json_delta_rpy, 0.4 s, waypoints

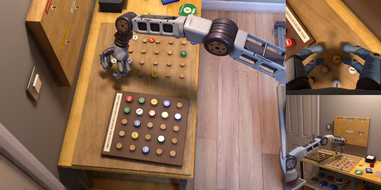R 1131 -91 58, 31 40 -87, 78 -63 -1, 46, tips 18 -31 131, 18 31 130, -18 31 131, -18 -31 131. Base. Camera 821 720 1370, 11 -47 -88, -99 -11 -6

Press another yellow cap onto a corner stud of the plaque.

{"arm": {"position": {"x": 7.3, "y": -9.6, "z": -19.6}, "rotation": {"roll": -0.6, "pitch": -0.1, "yaw": -1.3}, "thumb": {"thumb_x": 0.0, "thumb_y": -0.2, "thumb_z": -0.4}, "index": {"index_x": 0.0, "index_y": 0.8, "index_z": -0.1}, "middle": {"middle_x": 0.0, "middle_y": 0.1, "middle_z": -0.1}, "ring": {"ring_x": 0.0, "ring_y": 0.4, "ring_z": 0.3}}}
